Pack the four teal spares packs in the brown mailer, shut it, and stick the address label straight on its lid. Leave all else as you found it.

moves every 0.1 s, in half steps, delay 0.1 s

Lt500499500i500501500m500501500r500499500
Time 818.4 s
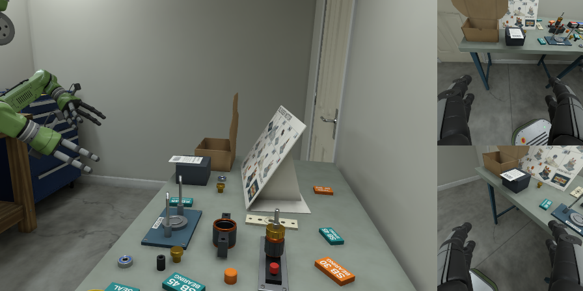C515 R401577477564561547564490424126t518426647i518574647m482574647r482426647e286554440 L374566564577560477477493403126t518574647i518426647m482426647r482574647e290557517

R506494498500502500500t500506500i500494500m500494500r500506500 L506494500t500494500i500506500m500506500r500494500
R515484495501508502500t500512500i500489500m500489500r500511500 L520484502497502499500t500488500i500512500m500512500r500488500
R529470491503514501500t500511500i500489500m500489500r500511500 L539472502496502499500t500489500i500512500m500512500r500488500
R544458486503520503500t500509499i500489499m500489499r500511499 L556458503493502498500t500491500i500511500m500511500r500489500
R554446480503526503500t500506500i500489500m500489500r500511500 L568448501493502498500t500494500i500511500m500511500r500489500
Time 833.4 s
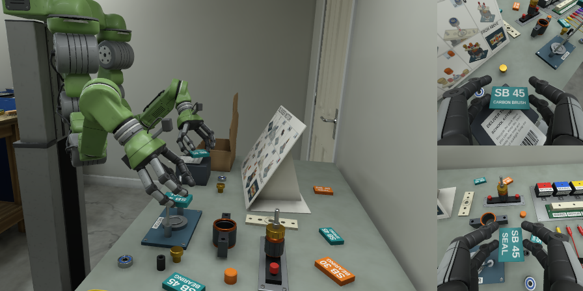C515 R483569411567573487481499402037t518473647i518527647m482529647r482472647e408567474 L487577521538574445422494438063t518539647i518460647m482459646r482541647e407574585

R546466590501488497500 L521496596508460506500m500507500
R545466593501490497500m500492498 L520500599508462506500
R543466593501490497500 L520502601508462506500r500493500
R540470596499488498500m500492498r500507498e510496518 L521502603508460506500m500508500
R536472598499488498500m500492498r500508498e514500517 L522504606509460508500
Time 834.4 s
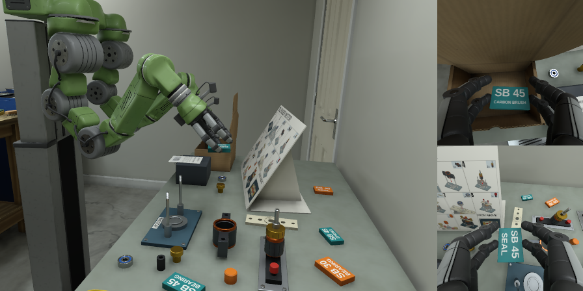C515 R505554461570571501501500400037t518473647i518527647m482528647r482472647e412564485 L500578574553584487478498402063t518539647i518460647m482459647r482541647e406571590

R495490607502488499500 L504498520503494501500m500509499r500491499e507498502
R483494602502488499500m500490498r500510498 Le503500501
R467498599502490499500
R453504595500490500500 Lr500490499
R438510588500490500500 Lm500510499
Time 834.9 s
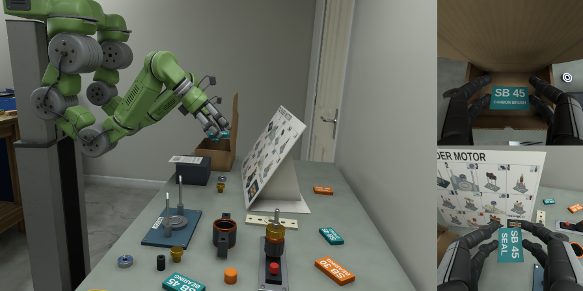C515 R503552489570571507510500400037t518473647i518527647m482528647r482472647e407565491 L502578580552585492485500401063t518539647i518460647m482459647r482541647e407571590

R426516577502490499500r500511498
R419520567502490499500m500489498e422518494 Le500498500
R414524558500492500500e420516482 Le500496500
R415526549501494502500 Lr500489499
R422524538501496502500r500511497
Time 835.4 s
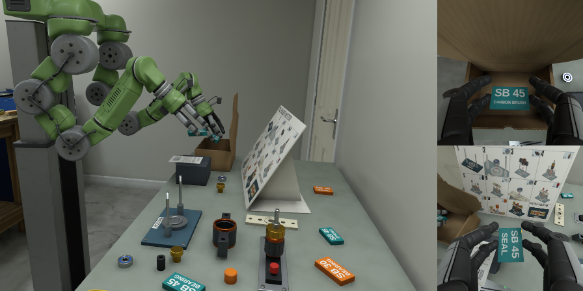C515 R484556509570570512517499402037t518473647i518527647m482528647r482472647e388568491 L502578580552585492485500401063t518539647i518460647m482459647r482541647e407571590

R442518528r500512497 Lm500511499
R463512516501498502500
R484506508m500488497 Lr500489499
Rr500512497
Lr500488499
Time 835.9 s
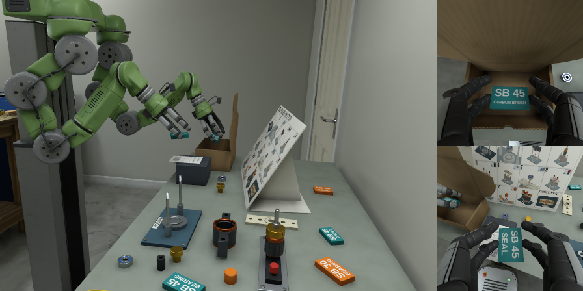C515 R471560515570570513519500402037t518473647i518527647m482528647r482472647e377568483 L502578579552585492484500401063t518539647i518460647m482459647r482540647e407570590

Lm500512498
Rm500487497r500513497 L498500501
L500510500
L504524501
L508542499
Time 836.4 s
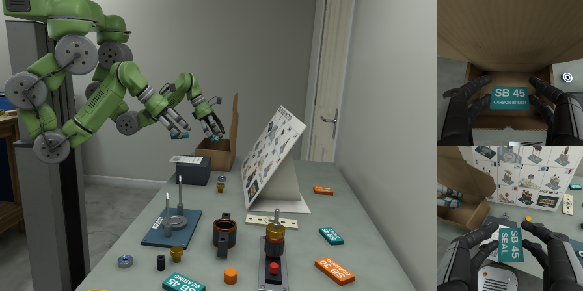C515 R471560516569571514519500402037t518473647i518527647m482528647r482472647e377568483 L502579579552585492484500401063t518539647i518460647m482460646r482540647e407571590

Rm500487496 L513558500r500487499
L515566499m500512499
Rm500486496r500514496 L515568501
L513560500
L508548499m500513499
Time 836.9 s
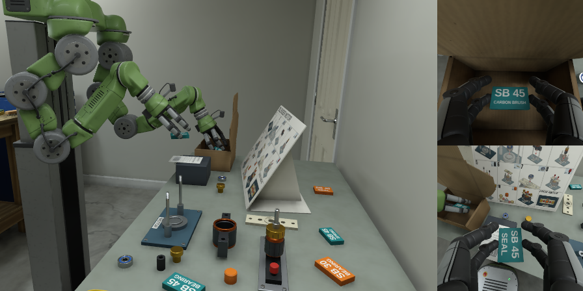C515 R471560516569571514519500402037t518473647i518527647m482528647r482472647e377568483 L505594579552585492484500401063t518539647i518460647m482460646r482540647e404575590

L506534500r500487498
L504526499
L502514499
Rr500515496
Rm500486496 L498502501
